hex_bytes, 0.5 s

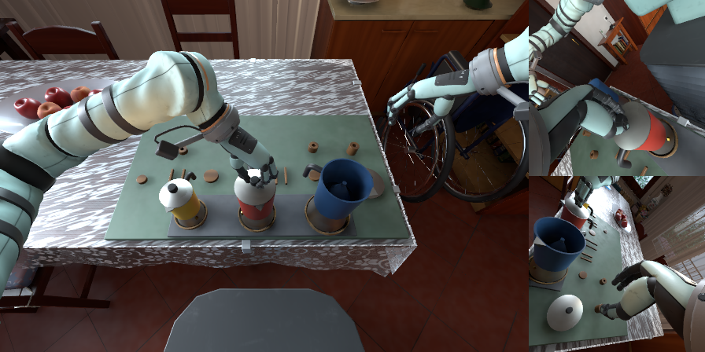R 277 321 315, 0 100 -1, -87 0 49, 37, tips 13 14 104, 18 65 105, 3 64 105. L -20 367 214, 2 100 -4, -95 3 32, 11, tips 12 -27 104, 17 -50 105, 3 -50 104. Head 0 49. Camera 1318, 0 85 52, 100 0 0

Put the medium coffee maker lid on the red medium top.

8007FF80080080080088E800800800800800800800800800801802812800800800D177E48B582C80B7688247FC7C380F800800
